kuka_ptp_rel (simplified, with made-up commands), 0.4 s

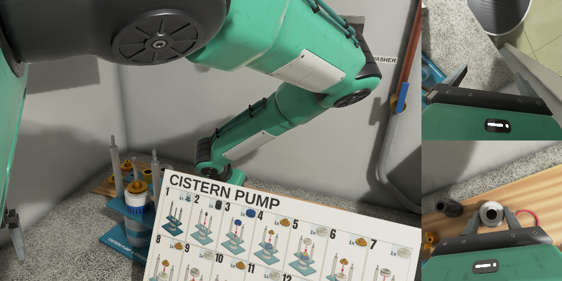R joints 47 59 -94 82 24 -55 -64, 540 -557 816, 34 -47 -82, -81 -58 0, 56. L joints 13 10 -54 116 18 -115 61, 347 3 942, 0 0 -100, 0 100 0, 110. Torso joints 837. Base. Camera -203 -198 1402, 83 -32 -46, -36 -93 0

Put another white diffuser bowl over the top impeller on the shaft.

R: PTP_REL {A1 1.70, A2 2.56, A3 0.67, A4 4.31, A5 1.38, A6 -2.43, A7 -1.64}
R: GRIP(46.4)
L: PTP_REL {A1 -0.03, A2 0.03, A3 -0.01, A4 0.05, A5 -0.01, A6 0.01, A7 0.01}
